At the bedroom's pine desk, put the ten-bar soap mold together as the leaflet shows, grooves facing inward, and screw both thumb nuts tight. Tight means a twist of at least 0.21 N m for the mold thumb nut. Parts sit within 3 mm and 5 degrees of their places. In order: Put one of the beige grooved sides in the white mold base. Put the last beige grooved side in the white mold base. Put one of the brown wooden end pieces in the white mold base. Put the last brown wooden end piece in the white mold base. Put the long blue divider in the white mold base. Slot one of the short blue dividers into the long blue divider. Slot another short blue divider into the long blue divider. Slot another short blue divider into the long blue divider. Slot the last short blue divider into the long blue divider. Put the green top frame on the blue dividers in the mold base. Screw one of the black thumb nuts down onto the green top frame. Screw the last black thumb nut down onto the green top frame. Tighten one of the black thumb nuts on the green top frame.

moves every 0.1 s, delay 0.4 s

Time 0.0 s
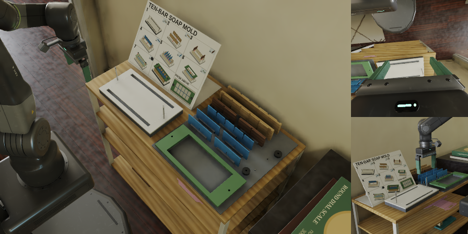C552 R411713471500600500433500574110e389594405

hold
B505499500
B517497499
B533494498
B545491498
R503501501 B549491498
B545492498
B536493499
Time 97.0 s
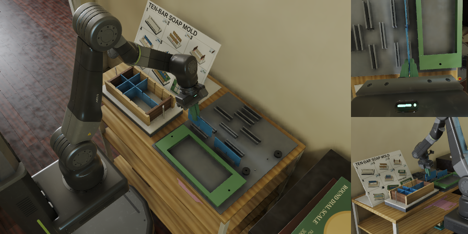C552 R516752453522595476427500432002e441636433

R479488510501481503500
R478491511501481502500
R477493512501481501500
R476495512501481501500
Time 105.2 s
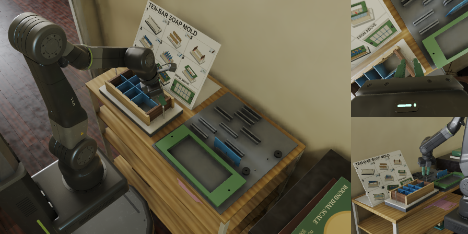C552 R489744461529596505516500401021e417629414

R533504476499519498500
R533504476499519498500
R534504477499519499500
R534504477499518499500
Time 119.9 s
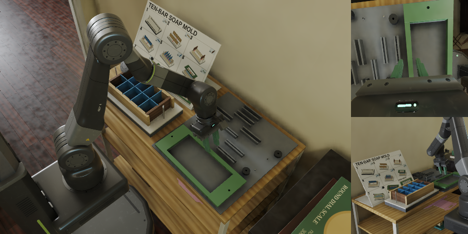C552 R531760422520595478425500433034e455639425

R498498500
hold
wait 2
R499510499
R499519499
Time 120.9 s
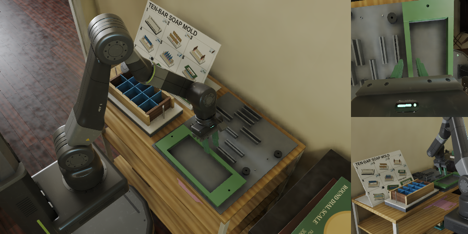C552 R530764422519596477425500434034e457641426

hold
R499499500500499499466
hold
R499499500500500500500
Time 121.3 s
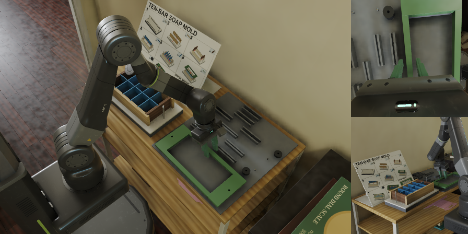C552 R530768422519596477425500434034e460642427

hold
hold
hold
hold
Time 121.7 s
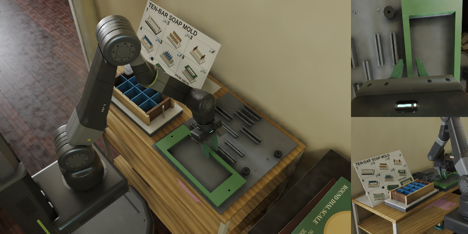C552 R530768422520595478425500434034e460642427

hold
R500492500
R500485500
R499480500
R498481500
R499488500
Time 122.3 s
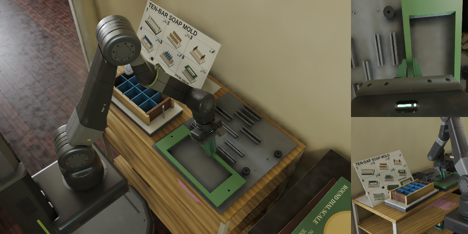C552 R530767422520595478425500434016e459642427

hold
hold
hold
R497487502
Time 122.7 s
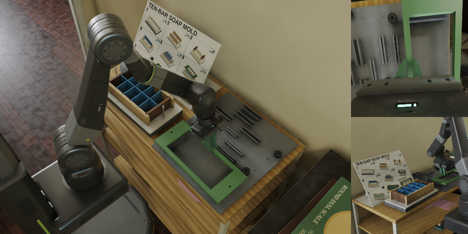C552 R530760422520595478425500434016e455639425

R494474505
R488467513
R482466522
R476469531499499501500
R472475536
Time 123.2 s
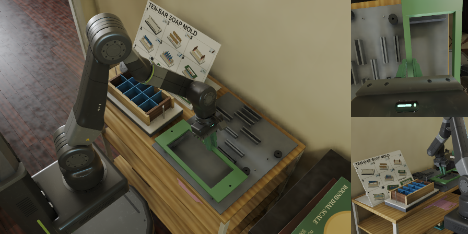C552 R530757423520595478425500434016e451637424

R469481540500499500500
R468485541
R467489541500499501500
R467493542
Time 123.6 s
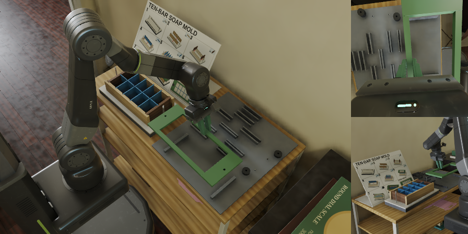C552 R521743433520595477425499433016e438633423

R467495543500499501500
R467497543
R467500543500499501500
R467501543500498501500
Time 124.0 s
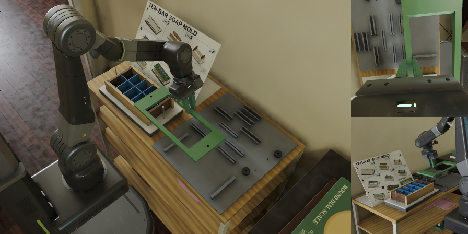C552 R508737451520595477426500433016e429632425

R467502543
R466503542
R467505542
R468507540500499501500
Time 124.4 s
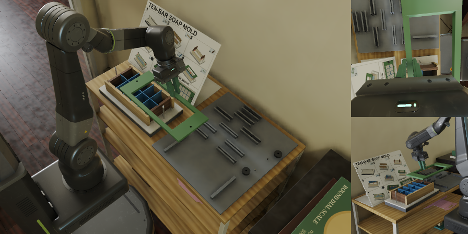C552 R493737470520595477427499432016e426632429

R473509536
R478510529500499500500
R485512518
R492513509
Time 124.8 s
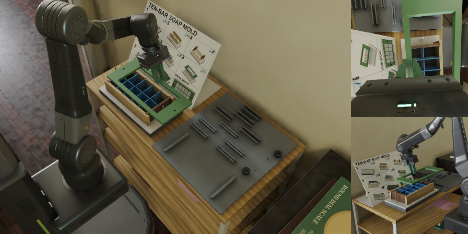C552 R479738489520595477428499431016e424634438

R497508503
hold
R500499499500500501500
hold
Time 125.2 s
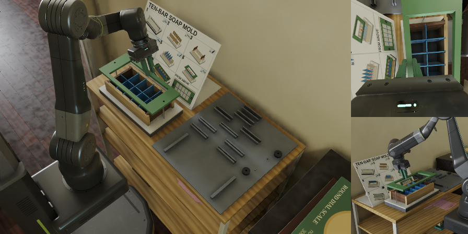C552 R470743500521595478428499430016e423636445

hold
hold
hold
R500499498
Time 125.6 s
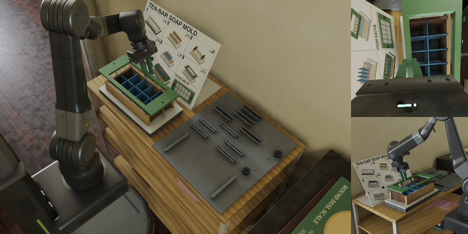C552 R470745500520595478428499430016e423637446

hold
R500499498
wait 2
R500501499500500500500
R500504499
R499504499
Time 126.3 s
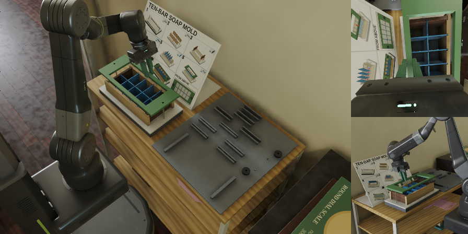C552 R470745500520595478428499430016e423637446

R499502499
R500501499500499500500
R500500499
R500500499
R500500498499501500500
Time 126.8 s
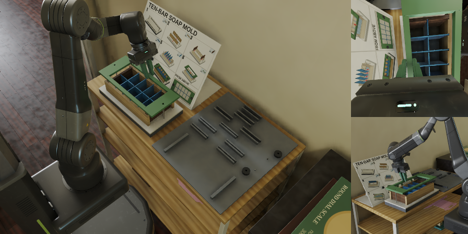C552 R470747500520595478428499430016e423637447

R500500498
R499500499500500500500
R499501499
R499502499
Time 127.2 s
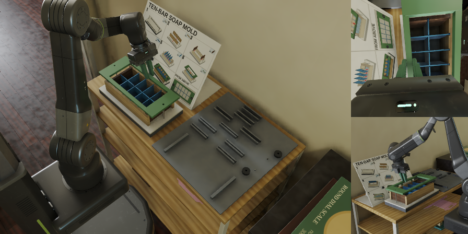C552 R470747500520596479429500430016e423637447

hold
hold
R500499499
hold
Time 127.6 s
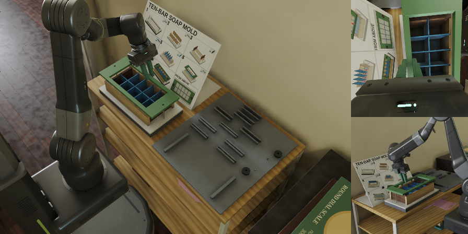C552 R470748500521595478428500430016e423637447

hold
R500500499
R499501500
R499502500
R500502499
R500501499500499500500
